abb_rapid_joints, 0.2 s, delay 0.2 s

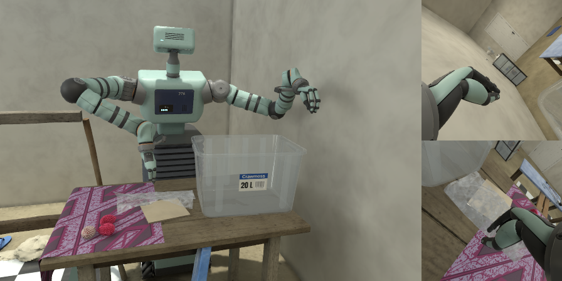R joints 101 60 -108 129 65 -70 129, 436 -128 674, -29 8 -95, 96 0 -29, 7, tips 12 25 104, 13 53 105, 5 36 63. L joints 42 69 11 103 72 -74 43, 645 428 974, 50 0 -87, -86 -3 -50, 0, tips 12 -35 104, 18 -42 105, 3 -41 105. Torso joints 108. Camera 1529 -192 1109, -93 26 -24, 26 97 2
T_ROB_R: MoveAbsJ [101.2,59.9,-108.2,128.6,65.2,-70.3,128.8], vmax, fine, tool0;
T_ROB_R: g_MoveTo 6.5;
T_ROB_R: Set_thumb [12.5,25.5,104.2];
T_ROB_R: Set_index [13.1,52.7,105.3];
T_ROB_R: Set_middle [5.4,36.5,62.5];
T_ROB_L: MoveAbsJ [42.0,68.9,11.2,103.3,71.6,-74.4,43.2], vmax, fine, tool0;
T_ROB_L: g_MoveTo 0.0;
T_ROB_L: Set_thumb [12.1,-35.1,103.7];
T_ROB_L: Set_index [18.4,-42.3,105.1];
T_ROB_L: Set_middle [3.3,-40.6,104.7];
Set_torso [107.6];

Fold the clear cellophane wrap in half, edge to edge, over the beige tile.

T_ROB_R: MoveAbsJ [99.5,58.3,-108.4,129.5,62.6,-72.8,132.4], vmax, fine, tool0;
T_ROB_R: Set_thumb [12.3,25.5,104.2];
T_ROB_R: Set_index [12.8,53.4,105.4];
T_ROB_R: Set_middle [5.4,36.4,62.0];
T_ROB_L: Set_thumb [12.8,-37.1,103.0];
T_ROB_L: Set_index [18.0,-40.0,104.3];
T_ROB_L: Set_middle [4.2,-40.4,104.3];
